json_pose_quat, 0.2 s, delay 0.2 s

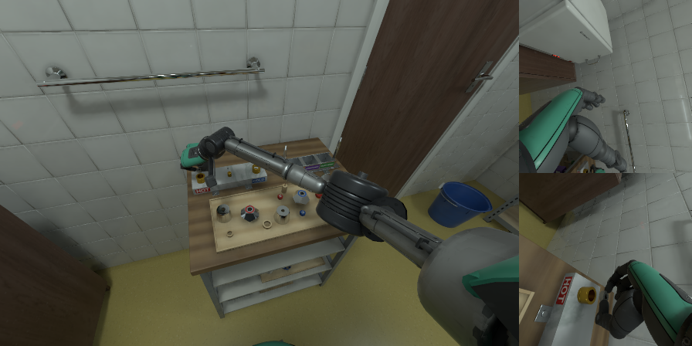R 668 23 77, 45 -15 -88, 30 95 0, 5, tips 17 32 106, 18 61 108, 6 44 65, -10 42 58, -22 41 53. L 246 471 440, 85 -50 17, -53 -75 41, 96, tips 15 12 123, 21 -106 124, 4 -106 125, -13 -107 122, -28 -104 102. Base. Head -16 38. Camera 125 -23 550, 69 -22 -69, -27 -96 3
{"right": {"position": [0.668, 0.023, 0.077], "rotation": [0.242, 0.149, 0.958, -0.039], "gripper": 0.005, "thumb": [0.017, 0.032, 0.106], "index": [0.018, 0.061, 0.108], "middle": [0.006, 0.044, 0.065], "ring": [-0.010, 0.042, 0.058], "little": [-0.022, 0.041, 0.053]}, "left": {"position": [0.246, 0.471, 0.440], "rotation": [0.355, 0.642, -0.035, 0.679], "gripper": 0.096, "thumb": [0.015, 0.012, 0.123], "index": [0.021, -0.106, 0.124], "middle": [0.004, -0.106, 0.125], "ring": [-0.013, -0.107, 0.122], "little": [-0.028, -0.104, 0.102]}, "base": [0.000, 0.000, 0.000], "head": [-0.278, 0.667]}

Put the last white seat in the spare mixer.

{"right": {"position": [0.669, 0.025, 0.058], "rotation": [0.243, 0.144, 0.959, -0.035], "gripper": 0.002, "thumb": [0.017, 0.033, 0.105], "index": [0.018, 0.057, 0.106], "ring": [-0.011, 0.042, 0.058], "little": [-0.022, 0.041, 0.052]}, "left": {"position": [0.246, 0.471, 0.441]}, "head": [-0.276, 0.666]}
